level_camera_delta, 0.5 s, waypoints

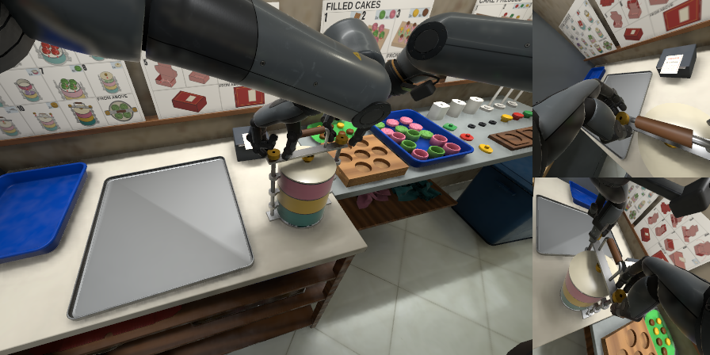R 172 287 435, 0 100 0, -88 0 47, 30, tips 16 24 124, 26 70 125, 6 70 124, -13 40 66. L 19 286 384, 0 100 -1, 91 0 -41, 29, tips 17 -24 124, 26 -70 124, 6 -70 125, -13 -40 66. Base. Head -7 43. Camera 511, 0 69 73, 100 0 0

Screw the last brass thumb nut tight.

R499499500500492500501t500501500i500500500m500500500r500500500 L500500499500482500499t500500500i500500500m500500500r500500500 B500500500
